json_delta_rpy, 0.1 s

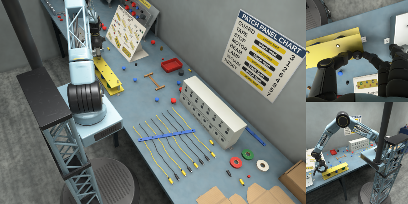R 403 658 102, 0 -1 -100, 33 94 -1, 27, tips 0 -25 175, 30 99 174, 0 25 178, -30 100 174. Base. Camera -128 -698 1228, 41 51 -76, 82 -57 6

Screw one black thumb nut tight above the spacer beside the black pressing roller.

{"arm": {"grip": 0.29, "index": {"index_x": 0.0, "index_y": 3.6, "index_z": -2.3}, "middle": {"middle_x": 0.0, "middle_y": 1.5, "middle_z": 0.3}, "ring": {"ring_x": 0.0, "ring_y": 4.4, "ring_z": -3.2}}}
